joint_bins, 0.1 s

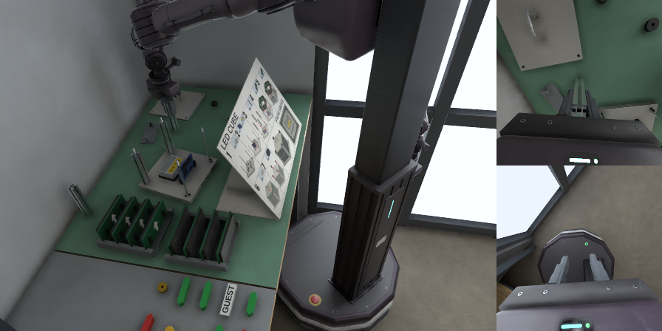R joints -2 15 -128 26 11 -15 -145, -40 -259 591, 0 0 -100, -100 0 0, 40. L joints 65 37 -95 53 -61 -4 33, 543 330 912, 0 0 -100, -95 -30 0, 20. Torso joints 940. Base. Camera -521 695 1724, 59 -37 -72, -59 -80 -8

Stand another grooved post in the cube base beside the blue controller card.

128 128 128 128 128 128 128 93 130 131 129 134 126 126 130 0 128 128 128 128
